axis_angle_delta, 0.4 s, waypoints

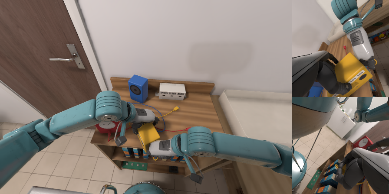R 283 -29 22, 1 1 -100, 12 99 1, 0, tips 18 39 106, 19 52 109, 7 45 62. L 366 31 97, -1 1 -100, -53 85 1, 42, tips 16 -8 123, 16 -85 119, 6 -45 63. Base. Head 6 49. Camera 152 8 543, 66 7 -75, 10 -100 0

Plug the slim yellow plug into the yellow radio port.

right position: 0.4 -3.0 0.5; rotation: -0.03 -0.02 -1.00 2.0; thumb: 0.2 1.1 -0.6; index: 0.3 -1.2 -0.8; middle: 0.0 0.0 -0.1
left position: 0.0 0.0 0.0; rotation: -0.87 -0.49 0.07 0.1; gripper: 2.7; thumb: 0.3 -3.9 -1.1; index: 0.4 3.6 -1.2; middle: 0.0 0.0 0.0
base: 0.0 0.0 0.0
head: -0.1 0.0
